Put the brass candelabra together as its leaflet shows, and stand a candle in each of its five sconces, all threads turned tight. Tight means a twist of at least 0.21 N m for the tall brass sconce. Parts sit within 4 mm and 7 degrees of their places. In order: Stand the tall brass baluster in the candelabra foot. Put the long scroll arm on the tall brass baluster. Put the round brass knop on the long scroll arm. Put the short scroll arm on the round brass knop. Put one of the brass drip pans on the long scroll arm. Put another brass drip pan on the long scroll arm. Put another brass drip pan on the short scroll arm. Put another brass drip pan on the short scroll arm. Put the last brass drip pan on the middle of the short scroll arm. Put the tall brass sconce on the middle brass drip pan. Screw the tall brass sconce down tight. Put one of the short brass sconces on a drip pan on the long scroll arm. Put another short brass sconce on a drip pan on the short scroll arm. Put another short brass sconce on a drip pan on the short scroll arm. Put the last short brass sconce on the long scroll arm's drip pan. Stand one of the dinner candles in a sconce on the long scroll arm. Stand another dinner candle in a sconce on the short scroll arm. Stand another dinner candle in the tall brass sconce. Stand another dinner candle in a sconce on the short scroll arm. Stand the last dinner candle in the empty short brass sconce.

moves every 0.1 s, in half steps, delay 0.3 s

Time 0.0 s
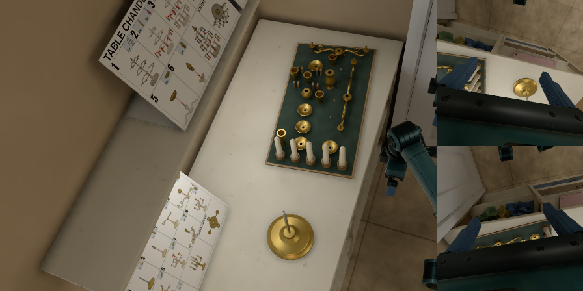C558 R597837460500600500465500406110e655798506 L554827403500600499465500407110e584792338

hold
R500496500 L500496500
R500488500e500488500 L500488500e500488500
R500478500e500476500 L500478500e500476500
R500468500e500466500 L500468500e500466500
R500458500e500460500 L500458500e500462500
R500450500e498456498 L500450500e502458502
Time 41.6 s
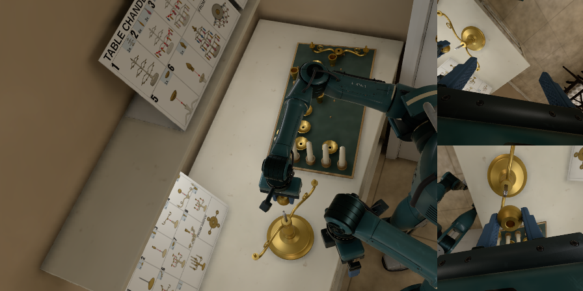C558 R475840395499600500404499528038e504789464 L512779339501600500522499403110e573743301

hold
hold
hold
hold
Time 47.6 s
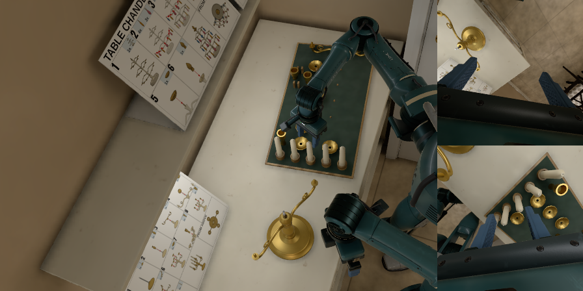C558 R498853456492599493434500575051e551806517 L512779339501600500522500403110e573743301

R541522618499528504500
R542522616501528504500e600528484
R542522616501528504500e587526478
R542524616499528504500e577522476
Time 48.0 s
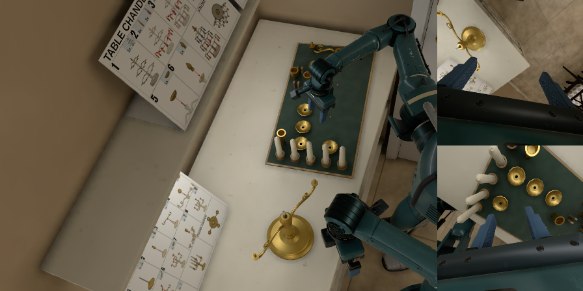C558 R508858482488599493452500587051e580815521 L512779339501600500522500403110e573743301

R542526616499528504500e563516477
R541526618501528504500e548510480
R541526618501528504500e539510482
R542528616501526504500e526512485
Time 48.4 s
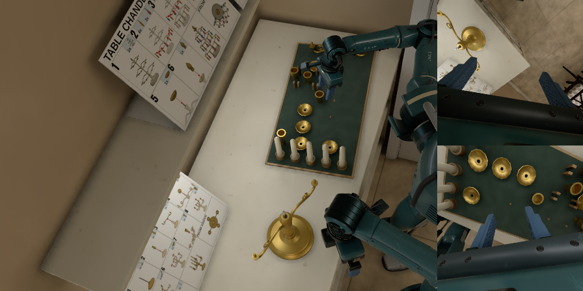C558 R515862505484599495469500595051e600821517 L512779339501600500522500403110e573743301

R542530616501526504500e517512489
R540532615501528504500e505510495
R540534615501528504500e498506500
R538536613501526504500e487510503
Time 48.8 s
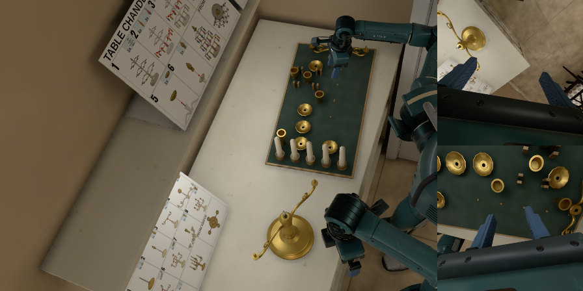C558 R526868534480598499492499600051e609824513 L512779339501600500522500403110e573743301

R534536604503524505500
R527536590503522505500
R519532570503518503500
R510528545502510500500
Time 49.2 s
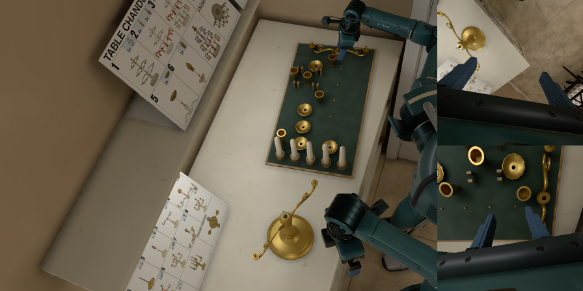C558 R535876560477597503512500599051e608826513 L512779339501600500522500403110e573743301

R503520523502504500500
R498508508502502500500
hold
hold
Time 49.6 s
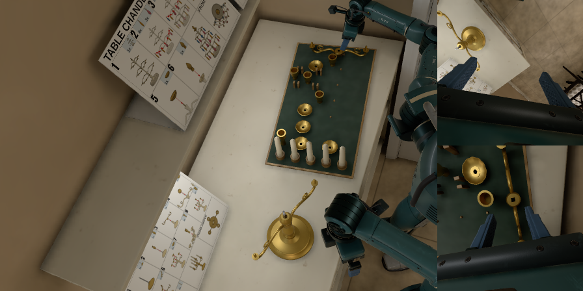C558 R540883575476597507525499597051e603827515 L512779339501600500522500403110e573743301

hold
R493520503
R487540505500500502500e481520502
R482550506e475524501
